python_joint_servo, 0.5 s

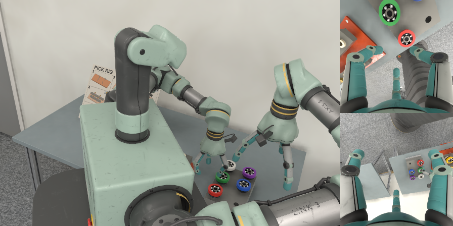R joints 104 11 -75 106 -118 129 143, 383 14 445, 0 0 -100, 0 100 0, 142, tips 0 -82 147, 71 41 147, -71 41 147. L joints 77 64 -96 122 -133 94 -20, 386 313 173, 0 1 -100, 61 -79 -1, 68, tips 0 42 146, 36 -21 146, -36 -21 146. Torso joints 496. Base. Camera -90 -515 971, 30 80 -52, 95 -31 6
right.servo_j([1.809, 0.194, -1.310, 1.856, -2.057, 2.243, 2.497])
right.gripper.move(0.142)
right.move_thumb(0.000, -0.082, 0.147)
right.move_index(0.071, 0.041, 0.147)
right.move_middle(-0.071, 0.041, 0.147)
left.servo_j([1.342, 1.111, -1.672, 2.134, -2.323, 1.646, -0.348])
left.gripper.move(0.068)
left.move_thumb(0.000, 0.042, 0.146)
left.move_index(0.036, -0.021, 0.146)
left.move_middle(-0.036, -0.021, 0.146)
torso.move(0.496)
base.move(0.000, 0.000, 0.000)

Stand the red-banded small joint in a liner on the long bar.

right.servo_j([1.809, 0.192, -1.309, 1.857, -2.057, 2.244, 2.501])
left.servo_j([1.258, 0.980, -1.673, 2.014, -2.367, 1.582, -0.283])
left.move_index(0.037, -0.021, 0.146)
